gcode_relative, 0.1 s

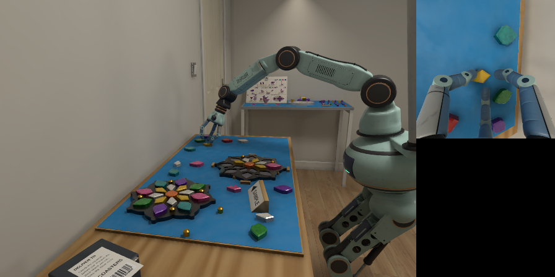R 700 -119 51, 40 23 -89, 82 -53 22, 37, tips 0 -27 146, 23 13 146, -23 13 147. Base. Camera 359 1228 433, 24 -94 -26, -97 -24 -3

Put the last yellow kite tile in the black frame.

G91 G1 X3.4 Y2.0 Z-5.1 A-0.1 B-0.2 C0.7 S39.1
